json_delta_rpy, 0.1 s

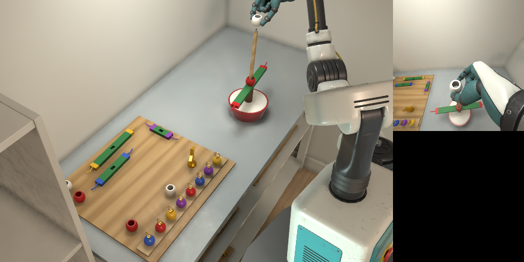R 599 -476 407, 11 61 -79, 99 -17 0, 19, tips 15 22 124, 15 68 125, 7 45 63, -10 42 56, -22 42 51. Base. Camera -80 533 1074, 49 -52 -70, -73 -69 0

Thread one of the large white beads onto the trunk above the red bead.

{"arm": {"position": {"x": 0.0, "y": 0.0, "z": -4.4}, "rotation": {"roll": 0.0, "pitch": 0.4, "yaw": 0.0}, "grip": 0.04}}
